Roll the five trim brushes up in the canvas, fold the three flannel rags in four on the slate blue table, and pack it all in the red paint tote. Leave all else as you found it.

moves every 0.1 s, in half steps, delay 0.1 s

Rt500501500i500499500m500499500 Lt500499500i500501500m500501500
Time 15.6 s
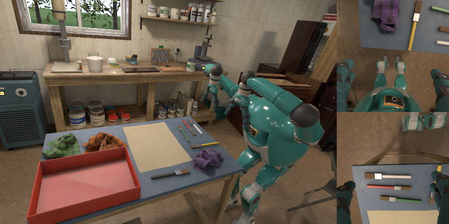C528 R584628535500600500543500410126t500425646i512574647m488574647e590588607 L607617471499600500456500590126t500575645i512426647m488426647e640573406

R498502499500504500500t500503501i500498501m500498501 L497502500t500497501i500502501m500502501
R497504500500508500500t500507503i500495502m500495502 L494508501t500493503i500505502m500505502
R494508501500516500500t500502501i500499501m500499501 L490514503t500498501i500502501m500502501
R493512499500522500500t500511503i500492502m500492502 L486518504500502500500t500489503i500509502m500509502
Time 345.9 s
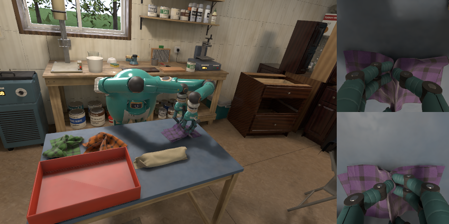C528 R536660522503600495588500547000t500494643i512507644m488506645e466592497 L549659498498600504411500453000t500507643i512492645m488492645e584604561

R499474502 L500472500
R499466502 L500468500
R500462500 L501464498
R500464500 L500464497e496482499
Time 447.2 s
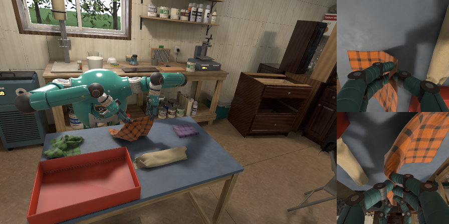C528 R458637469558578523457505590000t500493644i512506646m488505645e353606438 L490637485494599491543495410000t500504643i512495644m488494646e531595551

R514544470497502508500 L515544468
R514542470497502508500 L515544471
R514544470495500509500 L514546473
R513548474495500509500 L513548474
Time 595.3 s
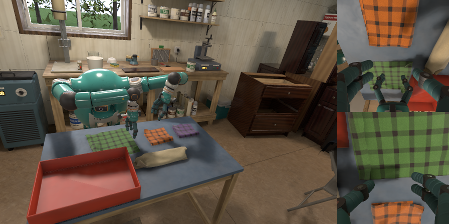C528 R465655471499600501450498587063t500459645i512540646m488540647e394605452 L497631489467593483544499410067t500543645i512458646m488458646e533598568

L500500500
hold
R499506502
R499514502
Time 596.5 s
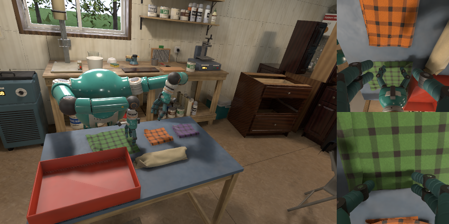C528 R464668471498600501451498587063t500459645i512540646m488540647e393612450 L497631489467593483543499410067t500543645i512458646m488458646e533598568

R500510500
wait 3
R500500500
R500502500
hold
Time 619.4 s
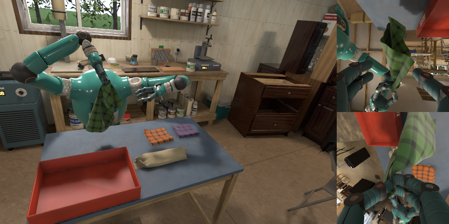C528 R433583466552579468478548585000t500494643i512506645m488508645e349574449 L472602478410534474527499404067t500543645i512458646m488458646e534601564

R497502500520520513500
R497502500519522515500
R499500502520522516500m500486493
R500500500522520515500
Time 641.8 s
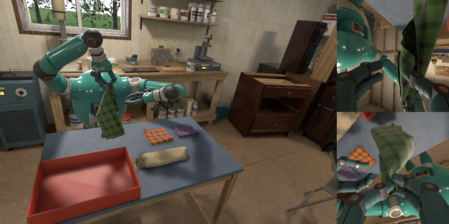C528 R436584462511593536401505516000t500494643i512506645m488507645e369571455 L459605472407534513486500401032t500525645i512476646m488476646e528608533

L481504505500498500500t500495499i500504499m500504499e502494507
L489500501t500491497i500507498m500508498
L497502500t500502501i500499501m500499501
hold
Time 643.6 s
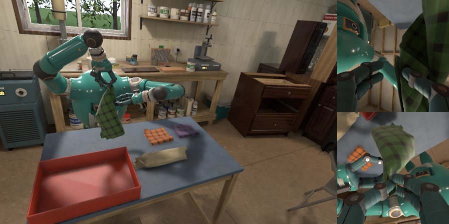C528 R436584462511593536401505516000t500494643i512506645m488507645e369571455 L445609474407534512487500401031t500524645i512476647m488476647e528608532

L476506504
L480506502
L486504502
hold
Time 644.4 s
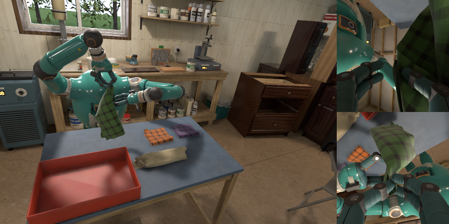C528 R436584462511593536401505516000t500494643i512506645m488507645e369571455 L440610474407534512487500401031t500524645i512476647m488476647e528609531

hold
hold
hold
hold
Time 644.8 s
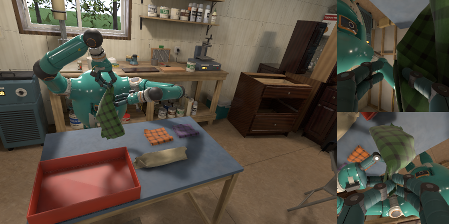C528 R436584462511593536401505516000t500494643i512506645m488507645e369571455 L440610474407534512487500401031t500524645i512476647m488476647e528609531

hold
hold
hold
hold
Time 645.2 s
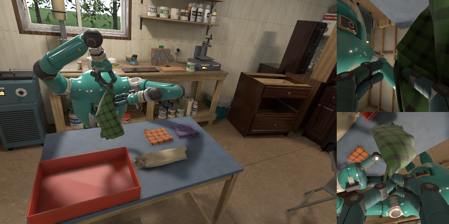C528 R436584462511593536401505516000t500494643i512506645m488507645e369571455 L440610474407534512487500401031t500524645i512476647m488476647e528609531

hold
hold
hold
hold
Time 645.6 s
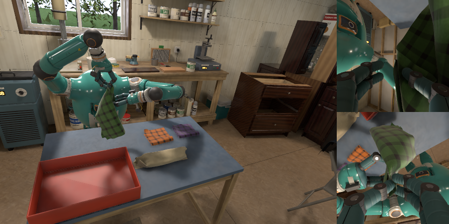C528 R436584462511593536401505516000t500494643i512506645m488507645e369571455 L440610474407534512487500401031t500524645i512476647m488476647e528609531

hold
hold
hold
hold
L510498497t500501500i500499500m500499500
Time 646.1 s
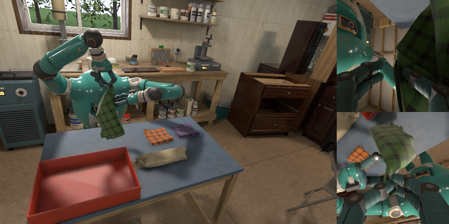C528 R436584462511593536401505516000t500494643i512506645m488507645e369571455 L440610474407534512487500401031t500524645i512476647m488476647e528609531

L521494496t500502500i500498500m500498500
L534488496t500502500
R500498500 L539484495t500503500i500498500m500498500
R498496496501506498500 L543484494t500502500
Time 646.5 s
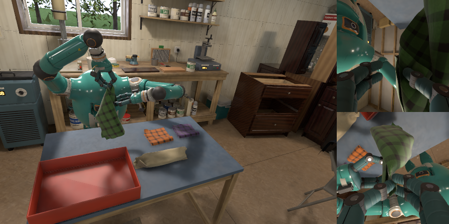C528 R436584462511593536401505516000t500494643i512506645m488507645e369571455 L445608474407534512487500401035t500526645i512475647m488475647e528608532

R497494490502512494500 L545486495t500502500i500498500m500498500
R497490485502516491500 L547488499
R495488481503522490500 L546492503t500502500i500497500m500497500e506494518
R496486479503524490500 L542498508500492500500i500498500e513490536
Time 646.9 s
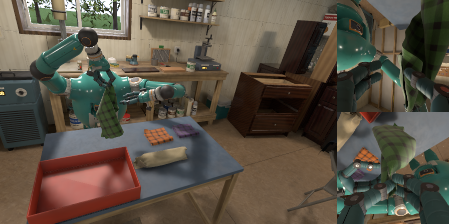C528 R436582459520591536405510528000t500494643i512506645m488507645e365571453 L456605473407534512487500401039t500529645i512472647m488472647e529607535

R496486476504524488500 L537502511501484498500t500503500i500497500m500497500
R497486475504524488500 L533506516501478498500t500502500
R495486471503524490500 L534510519501474498500t500503500i500498500m500498500
R496486469503524490500 L534512522500474497500
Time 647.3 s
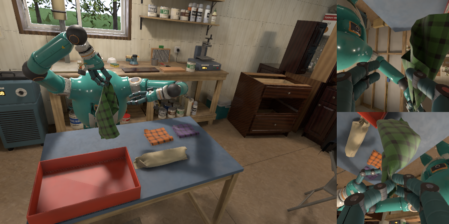C528 R436579453534588533412517545000t500494643i512506645m488507645e358571452 L464606476406535497503500400045t500532645i512470647m488470647e533605548

R500488467504524488500 L536514526500474497500t500502500i500497500m500497500
R505492461501522488500e478502498 L537514524500474497500
R510496455498516486500e486502499 L537514524501474498500t500502500i500497500m500497500
R514498453496510486500 L539514525500474500500t500502500
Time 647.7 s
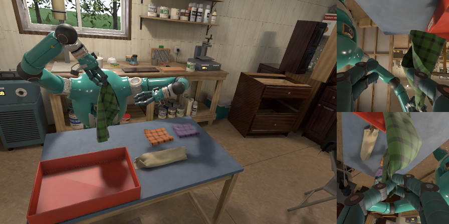C528 R437577446545584529421522558000t500494643i512506645m488507645e355572451 L471609480409536481520500402049t500533645i512467647m488467647e534603561

R517502450496506489500 L539516525498474499500t500503500i500497500m500497500
R518502448496506489500 L537518524500476497500
R517504447496506489500 L535522520502476497500t500503500i500497500m500497500
R517504447496506489500 L533528516502478497500
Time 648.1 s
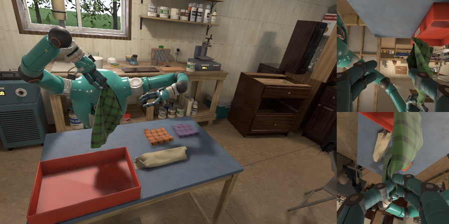C528 R441577433555580524428532561000t500494643i512506645m488507645e357574450 L480613486415538462541500409055t500536645i512464647m488464647e532598582

R520502449496504489500 L533532513502480497500t500502500i500498500m500498500
R520504449496506489500e516504500 L533534510502482497500
R518510451496506489500e508506499 L531538506502484497500t500502500i500498500m500498500
R519522456496504492500 L528538504502486494500
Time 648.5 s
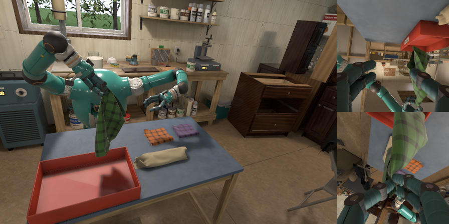C528 R445578422562576519433539563000t500494643i512506645m488507645e361576449 L487621488422540451553500415059t500538645i512463647m488463647e528595590

R519536466 L526538505504486495500t500503500i500498500m500498500
R519544482500500503500 L526538505502486497500t500502500
R515550494502500504500 L529538505502484497500t500502500i500498500m500498500
R512552504502500507500 L529538505502484497500
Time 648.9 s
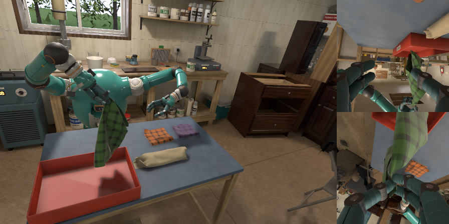C528 R449587418562576519433539563000t500494643i512506645m488507645e363580447 L493629489429543444562501422063t500541645i512461647m488461647e526593594

R510552510502500507500 L526538505504484495500t500502500i500498500m500498500
R513548516502498507500 L526538505504486495500i500498500m500498500e494500513
R515542517 L526534505501486496500
R511526511502500504500 L516522502
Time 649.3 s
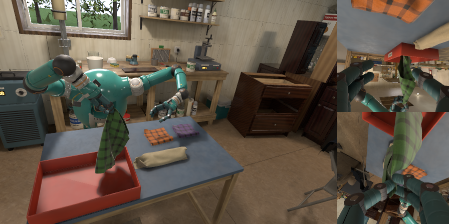C528 R452598421558579521431535563000t500494643i512506645m488507645e362585445 L499637490437546437571500429066t500542645i512459647m488459647e524592597

R502508504502500501500 L504508501501496498500
hold
hold
hold
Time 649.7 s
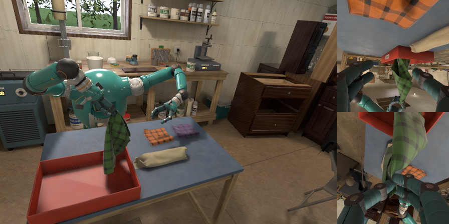C528 R452599421558579521430534563000t500494643i512506645m488507645e362586445 L500638490439546436572500431066t500542645i512459647m488459647e524592597

hold
R509514512499498504500e503496502 L507508501500498500500t500501500i500499500m500499500
R518528522499498507500e506500502 L512514501501494498500
R520532529501498508500e507504501 L509512502
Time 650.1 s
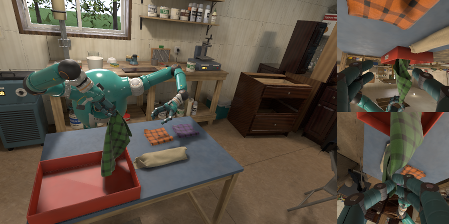C528 R453601423556580521429533563000t500494643i512506645m488507645e362585445 L501639490439547435573500432067t500543645i512459647m488459647e524592597

R520530529501498508500
R519526530501498506500
R519526530501498506500
R520524529499498507500
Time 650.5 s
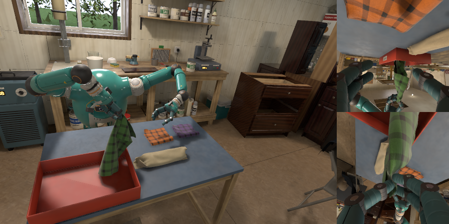C528 R457607430552583523427529562000t500494643i512506645m488507645e364586445 L502640490441547435574500433068t500543645i512458647m488458647e524592598

R520524529499498507500
R520522529502498507500
R520522529502498507500
R520520529502498507500
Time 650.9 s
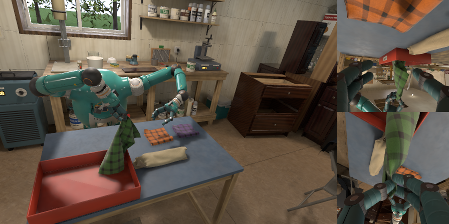C528 R462612436547585524424524561000t500494643i512506645m488507645e368587445 L501640490441547435574500433068t500543645i512458647m488458647e524592598

R519518528503500505500e516498505
R520516529503500505500
R520514529503500505500
R519514528505500504500
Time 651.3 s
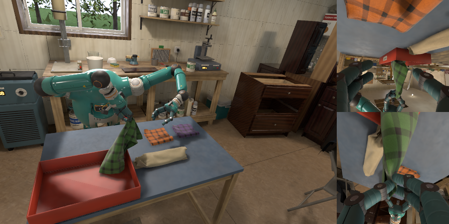C528 R466616442543587526423520561000t500494643i512506645m488507645e372588446 L501640490441547435574500433068t500543645i512458647m488458647e524592598

R517514526505500504500
R520514526503500505500
R522514527503500505500
R520512526505500507500
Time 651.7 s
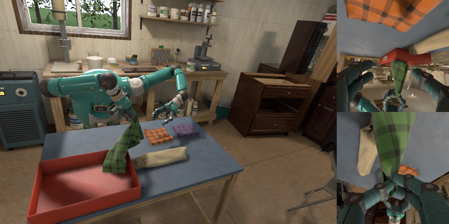C528 R470620448540587528422515561000t500494643i512506645m488507645e376589448 L501640490441547435574500433068t500543645i512458647m488458647e524592598

R519510525505500507500
R519510525505500504500e523496510
R520510526503500502500
R520508526
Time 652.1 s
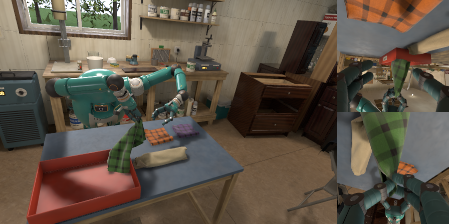C528 R475622455536588532422510562000t500494643i512506645m488507645e383589450 L501640490441547435574500433068t500543645i512458647m488458647e524592598

R520508523502502501500
R520508523503502502500
R520508523
R520506523500500503500
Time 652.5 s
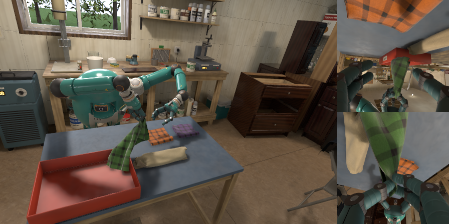C528 R479624460535588533422507563000t500494643i512506645m488507645e387590452 L501640490441547435574500433068t500543645i512458647m488458647e524592598

R520506523502502504500
R516504518
R511504511
R505502507
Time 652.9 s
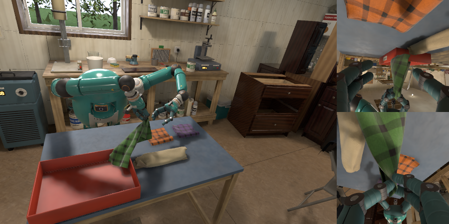C528 R482625464534588533423506563000t500494643i512506645m488507645e390590454 L502640490441547435574500433068t500543645i512458647m488458647e524592598

hold
hold
R500500500
hold
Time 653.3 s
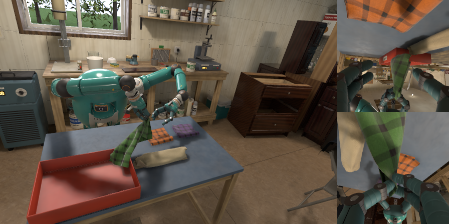C528 R483625464534588533423506563000t500494643i512506645m488507645e391590455 L501640490441547435574500433068t500543645i512458647m488458647e524592598

hold
hold
hold
hold
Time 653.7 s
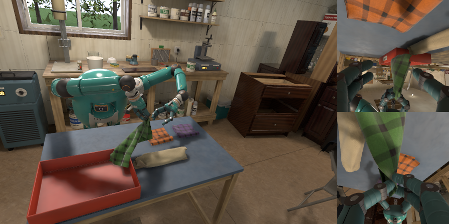C528 R483625464534588533423506563000t500494643i512506645m488507645e391590455 L501640490441547435574500433068t500543645i512458647m488458647e524592598

hold
hold
hold
hold
